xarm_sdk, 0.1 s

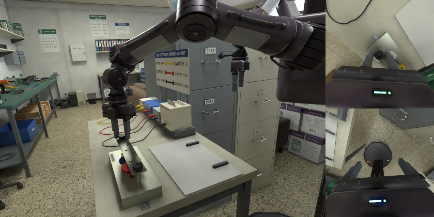R 301 -60 215, 0 0 -100, 0 -100 0, 110. L 580 436 103, 0 0 -100, -98 -20 0, 36. Base. Camera 95 846 372, 56 -78 -27, -82 -57 -5
right.set_servo_cartesian([300.7, -60.4, 215.5, 179.9, 0.1, 0.0])
right.set_gripper_position(850)
left.set_servo_cartesian([579.7, 435.5, 103.3, -179.9, -0.1, -78.3])
left.set_gripper_position(281)
base.move(0.0, 0.0, 0.0)

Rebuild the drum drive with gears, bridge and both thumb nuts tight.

right.set_servo_cartesian([300.7, -60.6, 215.1, 180.0, 0.1, 0.0])
left.set_servo_cartesian([580.2, 435.6, 103.7, -180.0, -0.1, -49.2])
base.move(0.0, -0.1, 0.0)
